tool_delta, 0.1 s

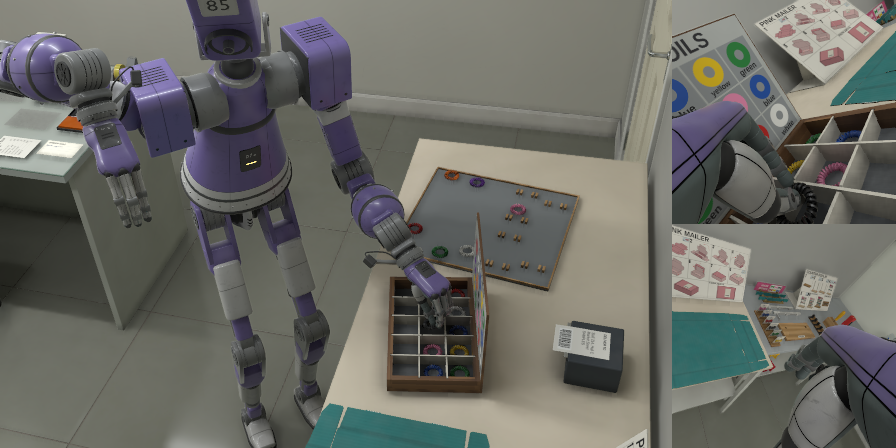R -388 826 1081, 0 100 0, 43 0 -90, 96, tips 15 -12 123, 21 106 124, 4 106 125, -13 107 122. L 148 1335 1244, 18 93 -33, -60 37 71, 0, tips 15 -38 124, 16 -56 125, 6 -44 69, -10 -41 61. Base. Camera 1397, -4 64 77, 100 6 0

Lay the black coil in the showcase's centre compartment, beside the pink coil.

R500500500 L498507514500500500501t501497499i501502499m500500500r500500501
